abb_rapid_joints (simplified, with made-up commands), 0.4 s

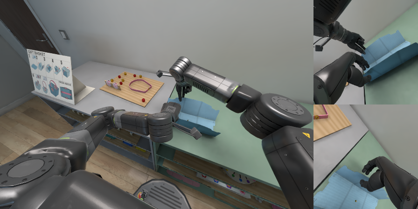R joints 91 -4 -85 62 58 -89 61, 561 72 91, -17 -17 -97, 98 0 -18, 23, tips 15 28 124, 24 66 125, 7 65 125, -10 40 66, -21 39 60. L joints 56 28 -67 138 8 -111 72, 407 71 93, 31 0 -95, -95 0 -31, 22, tips 15 -28 124, 23 -66 126, 6 -65 125, -10 -40 66, -21 -39 60. Torso joints 279. Base. Head 22 44. Camera 95 32 509, 63 27 -73, 37 -93 -2
T_ROB_R: MoveAbsJ [90.6,-4.5,-85.2,61.7,57.5,-89.5,61.0], v10, fine, tool0;
T_ROB_R: g_MoveTo 22.7;
T_ROB_R: Set_thumb [15.2,27.8,124.2];
T_ROB_R: Set_index [23.6,65.6,125.4];
T_ROB_R: Set_middle [6.7,65.4,125.4];
T_ROB_R: Set_ring [-9.8,40.5,65.6];
T_ROB_R: Set_little [-21.1,38.7,59.6];
T_ROB_L: MoveAbsJ [55.5,27.9,-67.0,137.8,8.4,-110.7,72.4], v10, fine, tool0;
T_ROB_L: g_MoveTo 21.9;
T_ROB_L: Set_thumb [14.6,-28.5,124.2];
T_ROB_L: Set_index [23.4,-65.6,125.6];
T_ROB_L: Set_middle [6.0,-65.2,125.0];
T_ROB_L: Set_ring [-9.6,-39.8,65.9];
T_ROB_L: Set_little [-21.4,-39.0,59.6];
Set_torso [278.7];
Set_base [0.0,0.0,0.0];
Set_head [21.7,43.8];

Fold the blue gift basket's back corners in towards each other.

T_ROB_R: MoveAbsJ [90.0,-4.5,-85.5,61.6,57.0,-88.9,61.2], v20, fine, tool0;
T_ROB_R: g_MoveTo 21.9;
T_ROB_R: Set_thumb [15.2,28.8,124.2];
T_ROB_R: Set_index [23.6,64.1,125.4];
T_ROB_R: Set_middle [6.7,64.0,125.4];
T_ROB_R: Set_ring [-9.9,40.6,65.5];
T_ROB_R: Set_little [-20.9,39.0,59.7];
T_ROB_L: MoveAbsJ [54.8,28.3,-67.6,137.5,7.5,-109.8,72.6], v20, fine, tool0;
T_ROB_L: g_MoveTo 21.0;
T_ROB_L: Set_thumb [14.6,-29.5,124.2];
T_ROB_L: Set_index [23.4,-63.5,125.7];
T_ROB_L: Set_middle [6.0,-64.2,125.0];
T_ROB_L: Set_ring [-9.6,-39.8,66.0];
T_ROB_L: Set_little [-21.0,-39.0,59.5];
